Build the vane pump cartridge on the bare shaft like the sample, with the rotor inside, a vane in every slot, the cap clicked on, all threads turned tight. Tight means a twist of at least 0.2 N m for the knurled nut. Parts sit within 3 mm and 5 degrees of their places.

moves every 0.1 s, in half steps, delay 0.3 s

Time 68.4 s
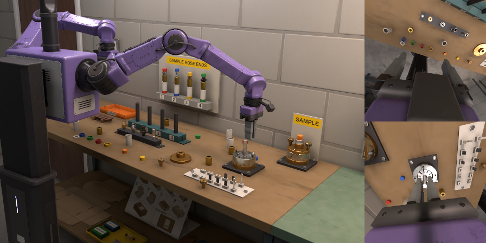C517 R569625614501600500436501423014e494533609 L416587695500600500586500448094e337524723

R395554413
R395558413
R396560414
R399566417e489490460
R409574427
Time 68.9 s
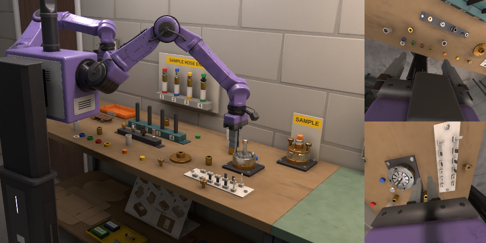C517 R551632598501600500436501423014e488522603 L416587695500600500586500448094e337524723

R423580439
R448580459
R472570477
R490548490
R497526497
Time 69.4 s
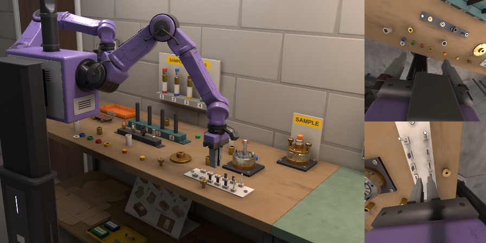C517 R533646584501600500436501423014e486521594 L416587695500600500586500448094e337524723

hold
hold
hold
hold
R500500500500500500486
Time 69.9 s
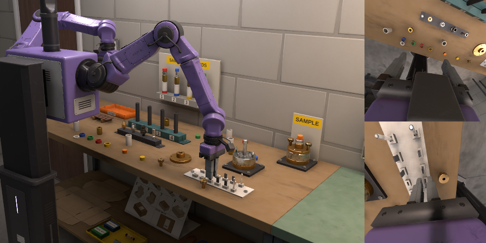C517 R531653582500600500436500423014e489526591 L416587695500600500586500448094e337524723

hold
hold
hold
R500496500
R501476501
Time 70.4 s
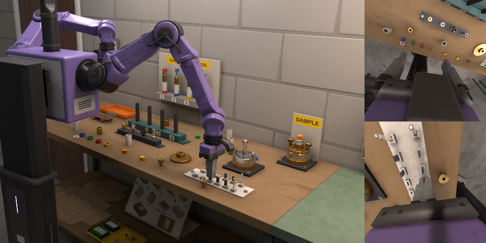C517 R531653582500600500436500423002e489526591 L416587695500600500586500448094e337524723

R507450507500498500500
R527424524500488500500
R549408544500478500500
R570406563500468500500
R586410576500462500500e493486532
R594416581500460500500e504500533
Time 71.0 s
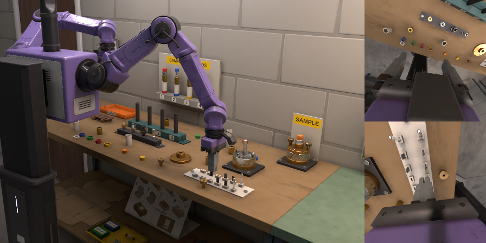C517 R533646584501600500438500422002e487522592 L416587695500600500586500448094e337524723

R598422586500458500500
R600426587500456500500
R600432590500456500500
R603438590500454500500
R603450590500456500500
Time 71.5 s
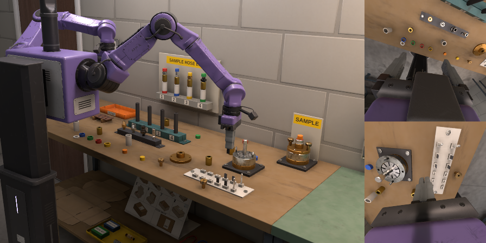C517 R550629598500600500460500408002e485519598 L416587695500600500586500448094e337524723

R590482577501464499500
R569520558501474499500
R542560534
R523584517
R508594506
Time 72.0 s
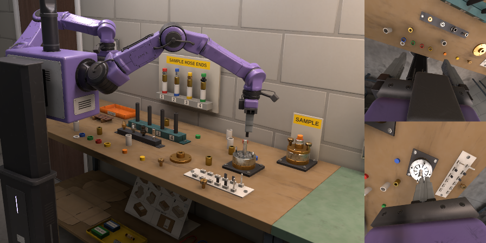C517 R569619615499600499488499401002e492529603 L416587695500600500586500448094e337524723

R501592501
R500576500
R500556500
R499532499
R499516499
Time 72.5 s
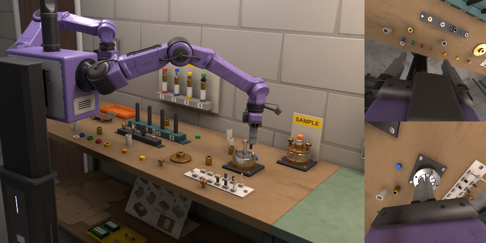C517 R573633619500600500493500400002e499542606 L416587695500600500586500448094e337524723

hold
hold
hold
R500510500
R500518500e501512510
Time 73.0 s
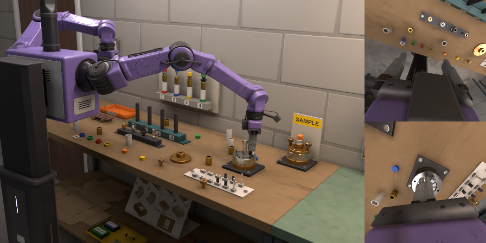C517 R573640618500600500492500400002e500546606 L416587695500600500586500448094e337524723

R500526500
R500528500
R500522500
R500512500500500500510
R499504501500500500507
hold
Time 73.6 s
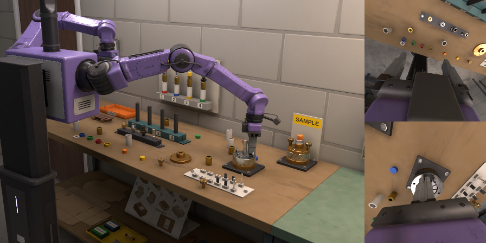C517 R573644618500600500492500400002e500549608 L416587695500600500586500448094e337524723

hold
R500496500
R500474500
R500446500
R500406500
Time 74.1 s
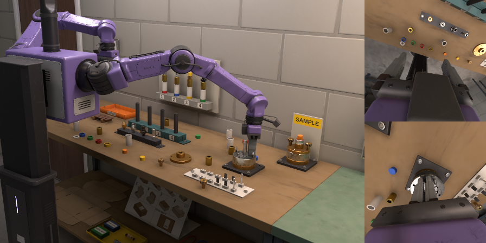C517 R573646619500600500492500400008e501550608 L416587695500600500586500448094e337524723

R497382497
R486392486500508500500
R469422469500518500506
R445472442500534500500
R426514422500546500500e465434476
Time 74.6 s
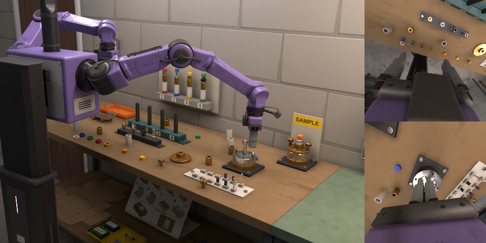C517 R574637619500600500492500400008e499542607 L416587695500600500586500448094e337524723

R412544407500554503500e468444476
R406558402500558503500e473456479
R406566402499558501500
R409574405499556501500
R420584416500548500500
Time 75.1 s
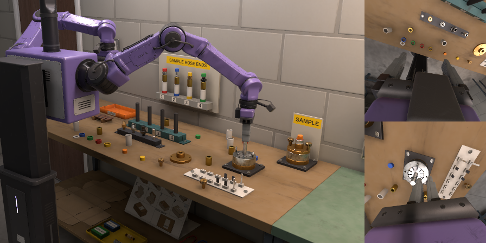C517 R565627610501600500475500403014e492529602 L416587695500600500586500448094e337524723

R435592432500538500500
R458590454
R476578476
R490552490
R496528499
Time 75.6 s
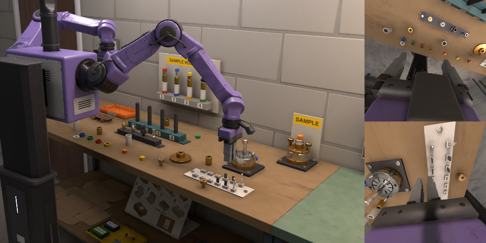C517 R546643591500600501439501420014e490526596 L416587695500600500586500448094e337524724

hold
hold
hold
hold
R500500500500502500486
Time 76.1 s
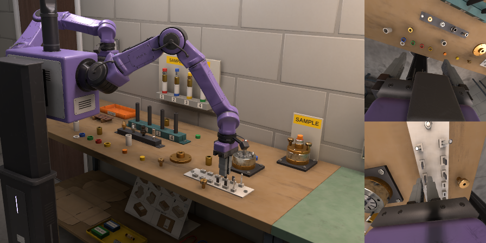C517 R544653588500600500436500423014e493531594 L416587695500600500586500448094e337524724

hold
hold
R500500500500500500500
R500496500
R500476500
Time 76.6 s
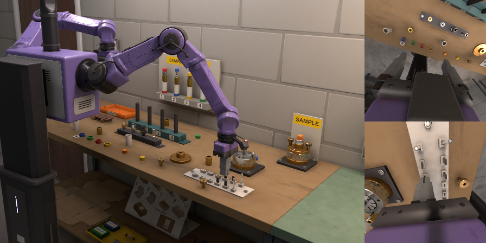C517 R544653588500600500435500424002e493531595 L416587695500600500586500448094e337524724

R503452503500504500500
R513428516500526500500
R525414534500552500500
R536414548500574500500e481472569
R545422557500588500500
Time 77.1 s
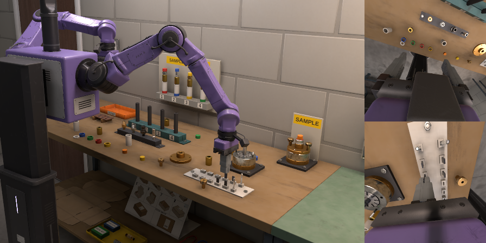C517 R544651588500600500435500424002e492529595 L416587695500600500586500448094e337524724

R550432563500594500500
R550438565501598501500
R549442564501598501500
R549446561500598500500
R549450561500598500500
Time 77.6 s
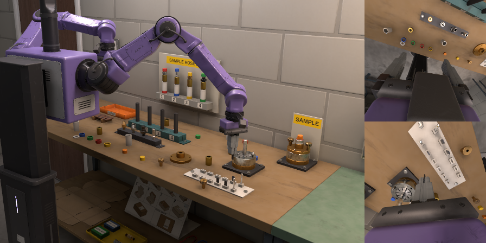C517 R552634597501600500406500467002e489524606 L416587695500600500586500448094e337524723

R549452564500598500500
R549456564500600500500
R549458564500600500500
R550466563501600499500e512540538
R548476560501594499500
